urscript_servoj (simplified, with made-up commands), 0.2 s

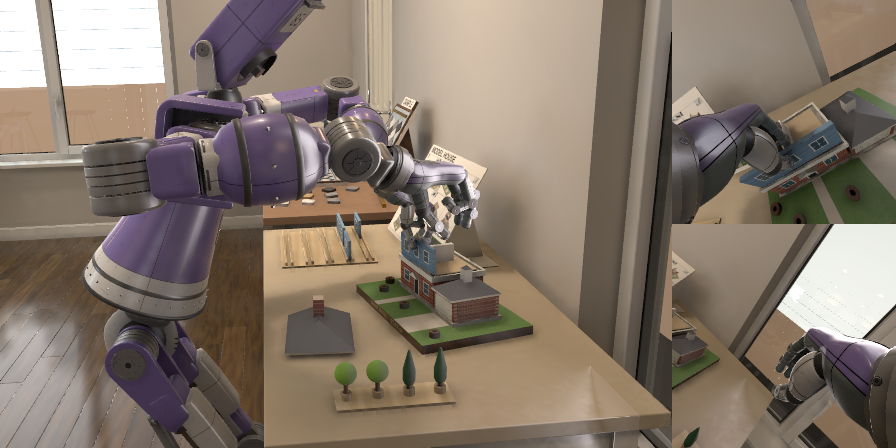R joints 102 111 -74 118 116 -34 -23, 419 -408 316, 40 15 -91, 85 31 42, 18, tips 15 30 125, 24 63 125, 6 63 125, -10 41 66. L joints 122 30 -115 121 48 -80 115, 474 64 140, 3 -2 -100, -97 -22 -2, 5, tips 15 -37 125, 24 -57 125, 7 -57 125, -10 -41 61. Torso joints 464. Base. Camera 150 -1354 592, 10 96 -27, 99 -11 -2
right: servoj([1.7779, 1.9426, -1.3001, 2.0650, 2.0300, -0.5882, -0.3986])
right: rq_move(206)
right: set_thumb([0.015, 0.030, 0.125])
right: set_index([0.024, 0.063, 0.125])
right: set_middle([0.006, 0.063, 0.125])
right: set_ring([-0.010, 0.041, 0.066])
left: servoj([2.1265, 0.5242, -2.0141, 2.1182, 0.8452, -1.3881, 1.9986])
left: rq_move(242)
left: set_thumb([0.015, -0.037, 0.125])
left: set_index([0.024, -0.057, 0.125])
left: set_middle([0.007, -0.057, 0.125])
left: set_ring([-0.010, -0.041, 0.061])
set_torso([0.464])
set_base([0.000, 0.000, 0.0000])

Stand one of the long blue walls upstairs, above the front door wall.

right: set_thumb([0.015, 0.029, 0.124])
left: servoj([2.1234, 0.5215, -2.0155, 2.1143, 0.8493, -1.3900, 1.9938])
left: rq_move(255)
left: set_thumb([0.016, -0.041, 0.123])
left: set_index([0.023, -0.055, 0.124])
left: set_middle([0.006, -0.055, 0.124])
left: set_ring([-0.010, -0.041, 0.062])
